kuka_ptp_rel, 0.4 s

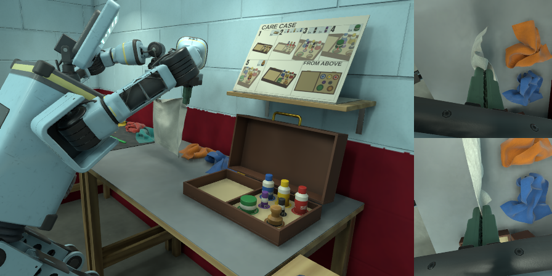R joints 155 22 -106 72 -52 90 -41, 564 -106 309, 0 19 -98, 100 -1 0, 2. L joints 155 18 -105 68 -59 98 113, 569 113 311, 1 -1 -100, 90 -43 1, 2. Torso joints 350. Base. Camera -225 -1090 477, 66 71 -25, 74 -68 3

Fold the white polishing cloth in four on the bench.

R: PTP_REL {A1 -2.10, A2 -3.02, A3 0.11, A4 -9.29, A5 -0.87, A6 2.75, A7 -5.25}
R: GRIP(0.0)
L: PTP_REL {A1 -1.69, A2 -3.65, A3 -0.74, A4 -9.64, A5 -1.24, A6 1.64, A7 -3.61}
L: GRIP(0.0)
